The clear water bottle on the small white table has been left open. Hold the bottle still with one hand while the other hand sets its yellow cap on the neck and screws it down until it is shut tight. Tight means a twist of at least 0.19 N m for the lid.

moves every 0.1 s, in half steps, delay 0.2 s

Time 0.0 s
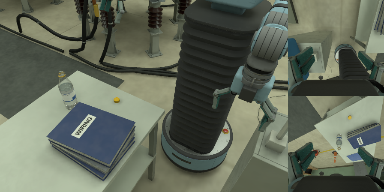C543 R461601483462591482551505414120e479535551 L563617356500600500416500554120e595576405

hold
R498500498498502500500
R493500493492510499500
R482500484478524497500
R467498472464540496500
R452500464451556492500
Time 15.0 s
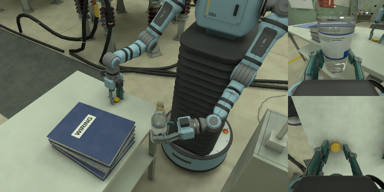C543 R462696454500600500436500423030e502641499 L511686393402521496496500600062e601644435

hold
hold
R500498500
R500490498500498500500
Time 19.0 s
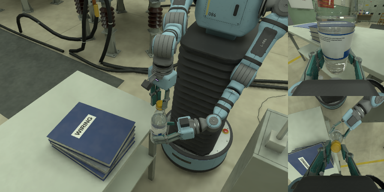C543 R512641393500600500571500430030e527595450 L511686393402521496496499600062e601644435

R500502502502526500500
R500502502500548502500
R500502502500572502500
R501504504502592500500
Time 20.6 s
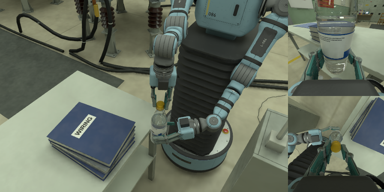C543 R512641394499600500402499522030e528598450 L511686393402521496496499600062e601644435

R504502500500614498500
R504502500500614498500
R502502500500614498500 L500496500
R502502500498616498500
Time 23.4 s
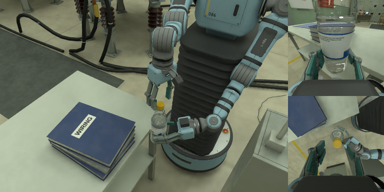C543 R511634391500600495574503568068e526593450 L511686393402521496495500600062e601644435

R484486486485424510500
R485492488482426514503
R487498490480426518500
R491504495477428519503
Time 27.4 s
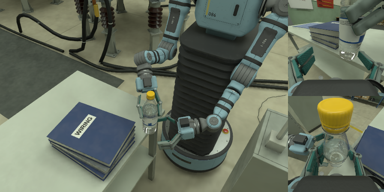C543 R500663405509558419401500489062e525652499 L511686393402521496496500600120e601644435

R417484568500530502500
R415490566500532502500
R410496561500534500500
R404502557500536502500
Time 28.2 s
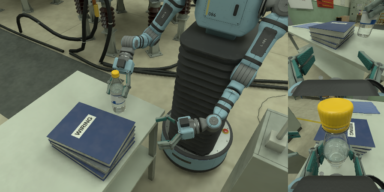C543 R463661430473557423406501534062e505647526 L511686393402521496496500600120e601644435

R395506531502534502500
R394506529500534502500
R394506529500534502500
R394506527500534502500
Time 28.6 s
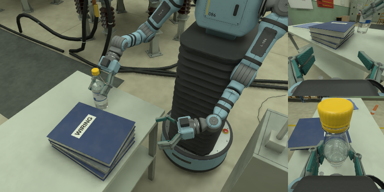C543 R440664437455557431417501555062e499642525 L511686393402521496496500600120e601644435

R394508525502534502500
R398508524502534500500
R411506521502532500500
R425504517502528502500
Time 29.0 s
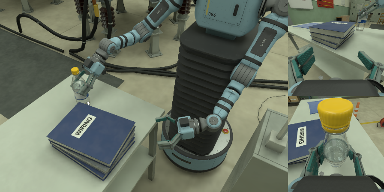C543 R418667441441558443431501573062e494638517 L511686393402521496496500600120e601644435

R448502514502520502500
R467498510500512502500
R485496506500506500500
hold
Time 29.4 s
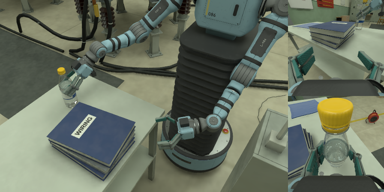C543 R406668444433557453442500582062e490634510 L511686393402521496496500600120e601644435

hold
hold
hold
hold
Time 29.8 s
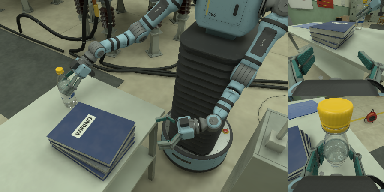C543 R405668444433558454443500582062e490634509 L511686393402521496496500600120e601644435

R502494500
hold
hold
hold
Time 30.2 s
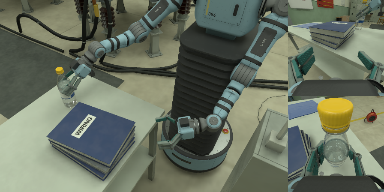C543 R405668444433558454443500582062e490634509 L511686393402521496496500600120e601644435

R502500502
R502504502
R502508500
R502510500
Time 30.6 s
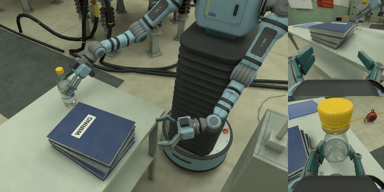C543 R405669444433558453443500582062e490634509 L511686393402521496496500600120e601644435

R502510500
R504512500
R502506500
R502504500500500500528
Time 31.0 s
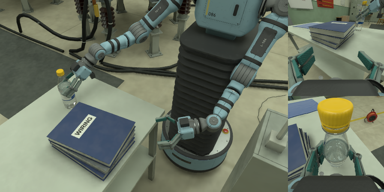C543 R405672444433558453443500582062e491634508 L511686393402521496496500600120e601644435

hold
hold
hold
hold
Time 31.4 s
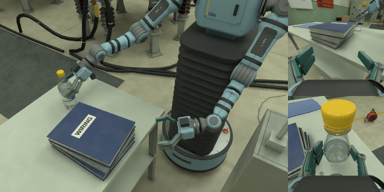C543 R405672444433557453443500582090e491634508 L511686393402521496496500600120e601644435

hold
hold
R507494505
R517486512500500500505
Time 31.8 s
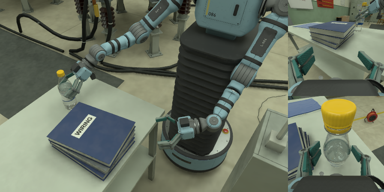C543 R405672444433558453443500582090e491634508 L511686393402521496496500600120e601644435

R532474522
R542462531500500500510
R556452539
R563446544500500500514
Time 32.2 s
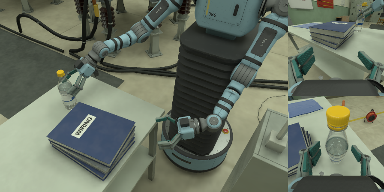C543 R411667448433558454443500582090e493637517 L511686393402521496496500600120e601644435

R559448542
R550456534500500500512
R535470525
R522482515
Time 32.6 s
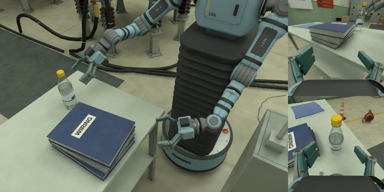C543 R424656457432557454444500583105e493636534 L511685393402521496496500600120e601644435

R511492505
R504498502
hold
hold
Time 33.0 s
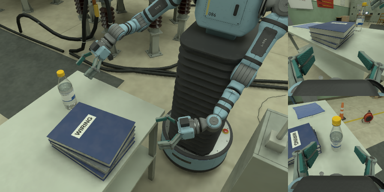C543 R427654459432557454444500583105e492634538 L511686393402521496496500600120e601644435

hold
hold
hold
hold
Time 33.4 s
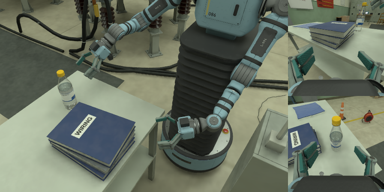C543 R427654459432557454444500583105e492634538 L511686393402521496496500600120e601644435

hold
hold
hold
hold
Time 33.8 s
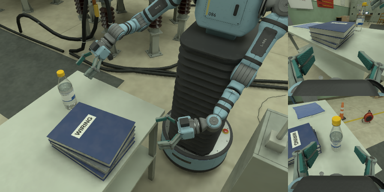C543 R427654459432557454444500583105e492634538 L511686393402521496496500600120e601644435

done
